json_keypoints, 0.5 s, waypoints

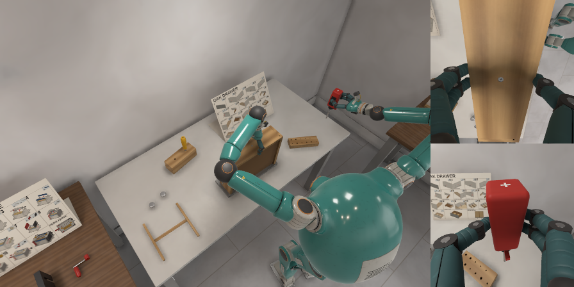R 547 -327 336, 92 25 -31, 27 -96 3, 35, tips 0 -22 142, 12 30 147, -12 30 148. L 477 208 280, 0 0 -100, -97 -23 0, 88, tips 0 53 145, 12 -52 147, -12 -52 147. Base. Camera -218 681 1403, 56 -22 -80, -38 -92 -2
{"right": {"points": [437.3, -356.8, 372.4, 540.0, -300.5, 334.7, 554.9, -353.0, 336.5], "thumb": [0.0, -21.9, 142.4], "index": [11.5, 29.6, 147.5], "middle": [-11.5, 29.7, 147.6]}, "left": {"points": [477.7, 207.5, 399.9, 424.9, 195.5, 280.0, 529.6, 220.3, 279.8], "thumb": [0.0, 52.8, 145.4], "index": [11.5, -51.9, 146.6], "middle": [-11.5, -51.9, 146.5]}, "base": [0.0, 0.0, 0.000]}

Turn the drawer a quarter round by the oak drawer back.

{"right": {"points": [436.9, -356.7, 373.1, 541.7, -307.7, 335.7, 552.5, -345.5, 337.0], "thumb": [0.0, 18.0, 117.4], "index": [11.5, -9.4, 131.4], "middle": [-11.5, -9.3, 131.5]}, "left": {"points": [485.1, 206.7, 399.9, 446.2, 182.9, 279.6, 524.5, 232.2, 280.2], "thumb": [0.0, 2.3, 131.9], "index": [11.5, -9.3, 138.6], "middle": [-11.5, -8.2, 138.5]}}
